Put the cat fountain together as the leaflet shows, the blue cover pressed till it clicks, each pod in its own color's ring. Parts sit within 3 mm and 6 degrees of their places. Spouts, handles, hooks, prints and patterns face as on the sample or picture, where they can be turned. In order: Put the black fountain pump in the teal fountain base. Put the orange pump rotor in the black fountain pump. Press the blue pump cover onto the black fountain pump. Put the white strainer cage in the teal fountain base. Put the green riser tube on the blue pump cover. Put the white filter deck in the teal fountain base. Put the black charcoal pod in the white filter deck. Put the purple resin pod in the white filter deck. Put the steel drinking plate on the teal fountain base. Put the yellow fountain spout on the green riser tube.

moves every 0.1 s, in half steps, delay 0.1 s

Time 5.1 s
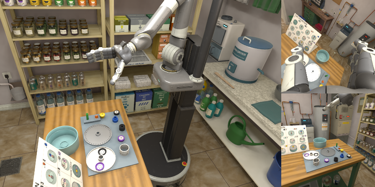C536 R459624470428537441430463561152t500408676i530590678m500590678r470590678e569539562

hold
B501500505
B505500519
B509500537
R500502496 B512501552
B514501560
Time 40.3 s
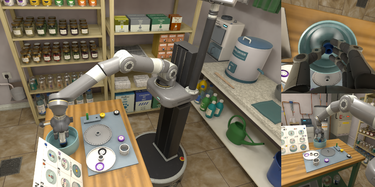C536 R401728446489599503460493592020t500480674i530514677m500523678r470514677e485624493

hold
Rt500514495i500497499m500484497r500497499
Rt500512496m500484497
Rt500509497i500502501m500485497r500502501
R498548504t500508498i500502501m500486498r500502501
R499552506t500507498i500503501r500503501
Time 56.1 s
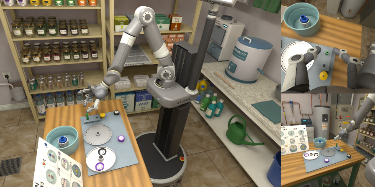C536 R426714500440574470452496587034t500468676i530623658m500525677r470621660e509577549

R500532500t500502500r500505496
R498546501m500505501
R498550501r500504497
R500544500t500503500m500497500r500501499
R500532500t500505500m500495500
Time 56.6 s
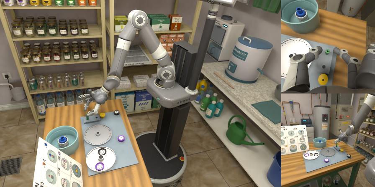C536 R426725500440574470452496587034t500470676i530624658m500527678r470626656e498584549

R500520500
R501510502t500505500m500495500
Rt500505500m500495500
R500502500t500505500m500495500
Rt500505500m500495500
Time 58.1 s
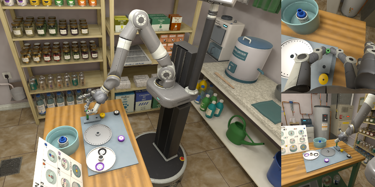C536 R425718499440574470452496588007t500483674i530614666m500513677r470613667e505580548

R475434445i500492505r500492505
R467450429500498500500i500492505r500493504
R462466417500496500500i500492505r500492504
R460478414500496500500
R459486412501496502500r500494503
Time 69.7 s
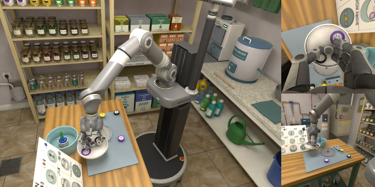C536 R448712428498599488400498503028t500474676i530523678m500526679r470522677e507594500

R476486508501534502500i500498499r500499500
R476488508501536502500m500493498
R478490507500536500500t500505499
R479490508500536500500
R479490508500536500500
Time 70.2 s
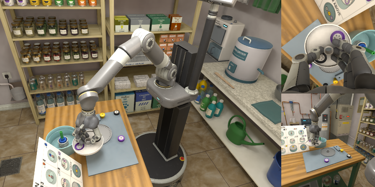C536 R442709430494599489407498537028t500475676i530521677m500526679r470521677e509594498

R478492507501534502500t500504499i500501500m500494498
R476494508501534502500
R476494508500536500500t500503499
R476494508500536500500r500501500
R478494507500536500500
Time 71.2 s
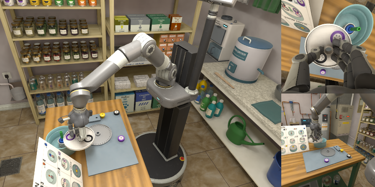C536 R429706434488599496453498588028t500475676i530521677m500526678r470521677e510599491

R478498507500536500500
R476494508501536502500t500503499i500501500m500494498r500501500
R476496508501534502500t500502499
R478496507500534500500i500502501m500495499
R478496507500536500500
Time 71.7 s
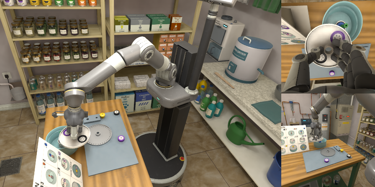C536 R423705436487599501486497599028t500474676i530521677m500526678r470522677e508604487

R476496508500536500500t500505499i500500501m500494499
R476496508500536500500i500499499r500499500
R476498508500536500500i500499499
R476498508500534500500t500504499
R476498508500534500500t500502499i500501500m500495498r500501500
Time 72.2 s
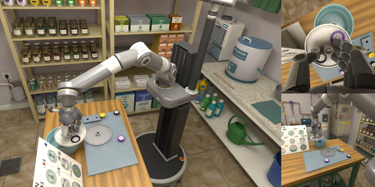C536 R416704438489599505521497598028t500475676i530521677m500526679r470521677e505610484

R476498508501536502500
R477500505500536500500i500501501m500495499
R477502505500534500500
R480502506500530500500t500506498i500499500m500494498r500499500
R483504506500526500500m500493498
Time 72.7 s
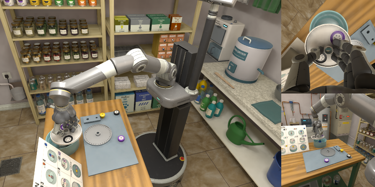C536 R410704440491599509552497585029t500474676i530523678m500526679r470522677e500618482

R489506505500518500500
R492506503500510500500t500504499
Rm500494498
hold
hold
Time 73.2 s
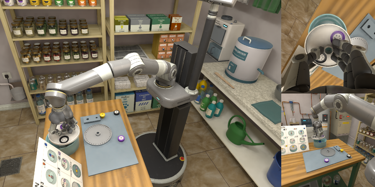C536 R408706441493599510562497578028t500475676i530522677m500526679r470521677e498621482

hold
R493500507
R482502513500498500500
R470506524499496498500
R463510528499494498500
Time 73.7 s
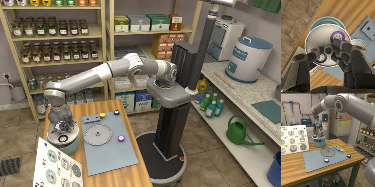C536 R404706443493599510561497579028t500475676i530522677m500526678r470521677e495623483

R472524520499496498500
R489536509
R498542501
R500542500
R500534500
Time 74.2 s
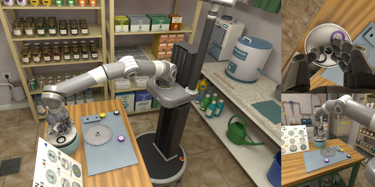C536 R400716446493599509559496580028t500475676i530522677m500526678r470521677e491628484

R500526500
R500526500
R500528500
R501524502
R501518502t500503499m500495499
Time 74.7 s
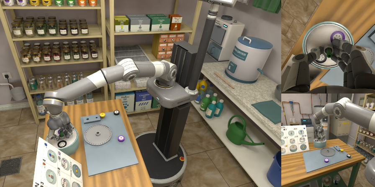C536 R400724446493599509559496580028t500475676i530522677m500526678r470521677e490631483

R501510502t500501500m500498500
R501506502t500499500i500501500m500501500r500501500
R502502503t500498500i500503500m500502500r500503500
Rt500496500i500504500m500503500r500504500
Rt500495500i500505500m500505500r500505500
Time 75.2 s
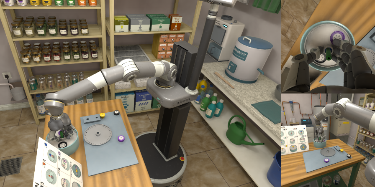C536 R400726447493599509559497580033t500472676i530524677m500528679r470523677e490631483

R501500502t500493499i500506500m500503499r500507500
Rt500495500i500505501
Rt500497500i500504501r500504501
R500498500
R500492500
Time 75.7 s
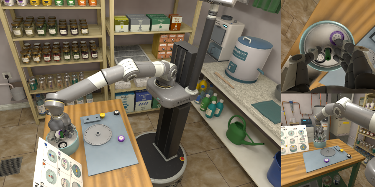C536 R401726447493599509559496580041t500467676i530530678m500531678r470530678e491631483

R500484500
R500474500
R500468500
R500472500
R500484500
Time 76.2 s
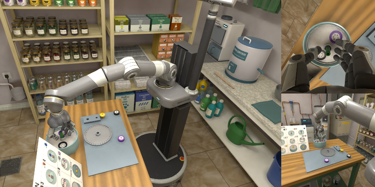C536 R401719447493599509559497580041t500467676i530530678m500531678r470531678e491628483

R500492500
hold
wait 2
Ri500501500r500501500
Rt500492503i500514503m500509503r500514503
Rt500472506i500544503m500528505r500545503
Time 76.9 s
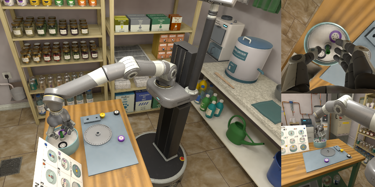C536 R401718447493599509559497580041t500466676i530531679m500531678r470531678e491628484

Rt500453504i500568494m500547503r500566494
Rt500450498i500569482m500547498r500569482
Ri500546481m500534495r500546481
Rt500480494r500524487
Rt500490496i500513491r500513491
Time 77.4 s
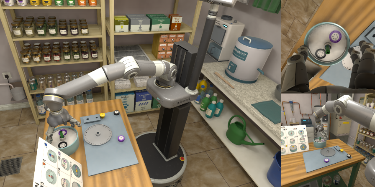C536 R401718447493599509559496580150t500414679i530612667m500587680r470612666e491628484

Rt500495498i500510493m500502499r500509493
R500498500t500502499i500509493m500496500r500508494
R500490500t500511499m500488499
R500476504500498500500
R506456513500494500500t500510499m500490499e508464514
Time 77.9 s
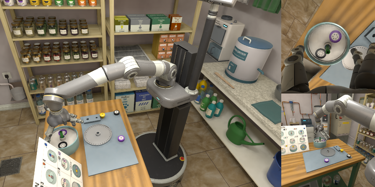C536 R401716447493599509559496580143t500415677i530625657m500581679r470625657e492626484

R510442524500488500500t500508500m500489500
R518446540501478502500t500508500m500488500
R526462552501470502500t500507500m500488500
R530480559501466502500t500507500m500488500
R529494562501464502500t500507499m500488500
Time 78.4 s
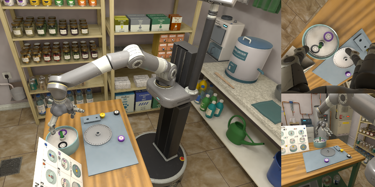C536 R405704457490599508542497591114t500427676i530625657m500565678r470625657e500607491

R530504564503464501500t500507499m500488500
R530508564504466502500t500508500m500488500
R531510561502466503500t500509500m500488500
R533510560501466502500t500510500m500490500
R534512559501466502500t500510500m500495500
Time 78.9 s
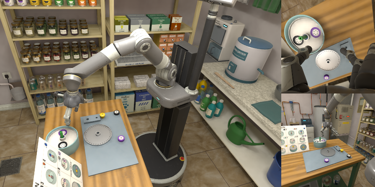C536 R414706474485599504508497600086t500438676i530625657m500547678r470625657e508592502

R535512556499464503500t500510500m500497500
R538512554498464501500t500509500m500498500
R540510555500466500500t500511500
R540512553501466502500t500503500i500499501m500492499r500499501
R544512548499466503500t500502500i500499500m500499500r500499500
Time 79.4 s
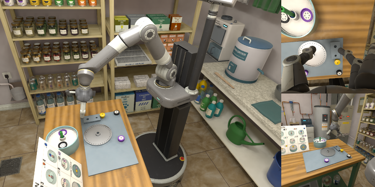C536 R424709490482598498474497596068t500451676i530625657m500542678r470625657e513582516

R546512547498466501500t500503500m500496500
R546512547500466500500t500504500i500501499m500503501r500501499
R548512546498464501500m500503500
R550512542498464501500m500503500
R553510540498466501500
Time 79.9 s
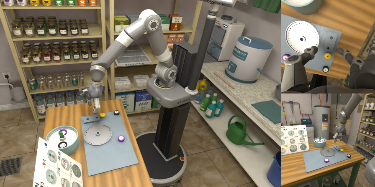C536 R438713502482598491442497582063t500455676i530625656m500541678r470625656e518575529

R555512539498466501500
R557512538498464501500
R557512535498464501500
R557512535497464499500
R559514534497464499500
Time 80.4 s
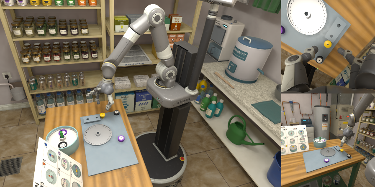C536 R453716512484597484418496557064t500455676i530625656m500542678r470625656e525572540

R559516534498466501500
R558516532498466501500
R552518526499468498500
R540520522499474498500
R526520515499484498500
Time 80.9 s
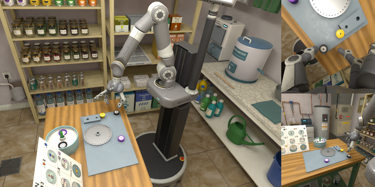C536 R469721521490597478404496529064t500455676i530625656m500542678r470625656e527570546

R515516509499492498500
R508510505
R501504502500498500500
hold
hold
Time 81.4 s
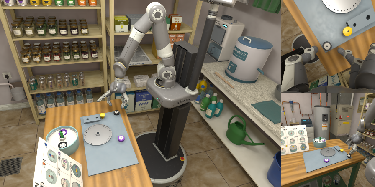C536 R472724522492597477403497522064t500455676i530625656m500542678r470625656e526571547

R500508500
R500518500
R499534498
R499546498
R500548500
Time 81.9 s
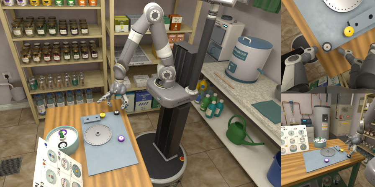C536 R472730522492597477403497522064t500455676i530625656m500542678r470625656e517574548

R500542500t500504500m500496500
R500530500t500512500m500488500
R500518500t500512500m500488500
R500508500t500512500m500489500
R501504502t500505499i500498502m500494499r500498502
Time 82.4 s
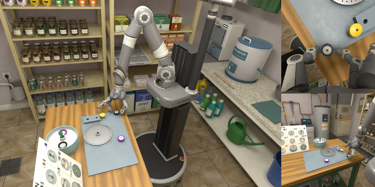C536 R472739522492597477403497522044t500464676i530625656m500532678r470625656e508579552

Rt500501500i500499500m500497500r500499500
Rt500505499i500498502m500492498r500498502
Rt500511497i500494505m500484495r500494505
Rt500516495i500493506m500477492r500492506
R500498500i500492506r500492506
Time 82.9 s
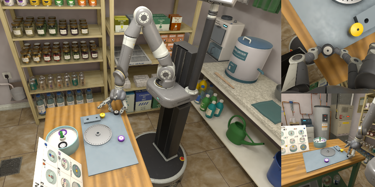C536 R472739522492597477403497522037t500468676i530621660m500528678r470621660e507579553

R499490498i500492506r500492506
R496478498i500492506r500492505
R485460491500496500500i500492505r500492505
R470448479500494500500i500492505r500492505
R449448464500488500500i500492505r500492505
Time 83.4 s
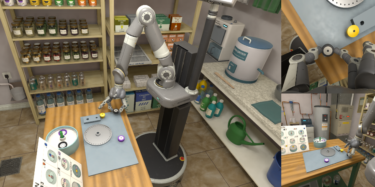C536 R469732521492597476402497521037t500468675i530609669m500528678r470608669e515575547

R433452453500484500500i500492505r500492505
R422460447502482499500i500492504r500491504
R420468444500482500500
R421472441500482500500r500495502
R422474440500480500500i500496501
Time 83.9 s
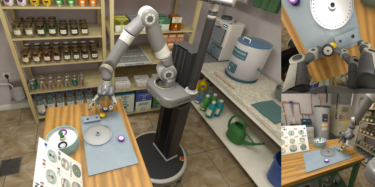C536 R450721507496597476400497505037t500468675i530598675m500528678r470596675e511577539

R425474436498480501500
R429474431498482501500
R432472429499482503500
R436472424499480503500
R441474421498480501500
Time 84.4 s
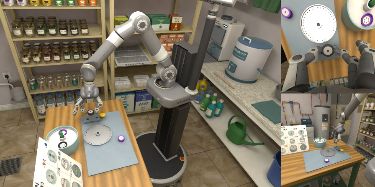C536 R430713488501597476401497486037t500469675i530594676m500528678r470595676e500585531

R445474419498482501500
R450474416498482501500
R455472413498480501500
R458474411498480501500
R460476410498482501500
